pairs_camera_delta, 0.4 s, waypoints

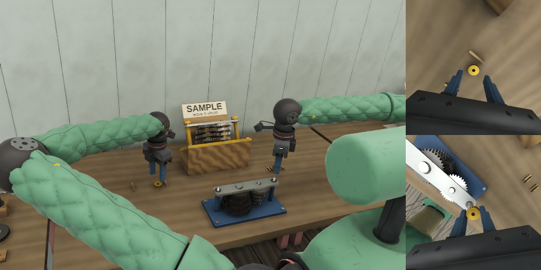R 255 112 1146, -5 88 47, 25 -44 86, 29. L -168 147 1230, -5 88 47, 71 36 -61, 47. Base. Camera 768, 6 -88 -47

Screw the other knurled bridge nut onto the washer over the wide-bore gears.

R: position x=-6 y=+7 z=-8 rotation rx=-0.3 ry=-0.4 rz=-0.2 grip=-10 | L: position x=+0 y=+1 z=+0 rotation rx=+0.1 ry=-0.2 rz=+0.1 | base forward=+0 left=+0 turn_left=+0.0
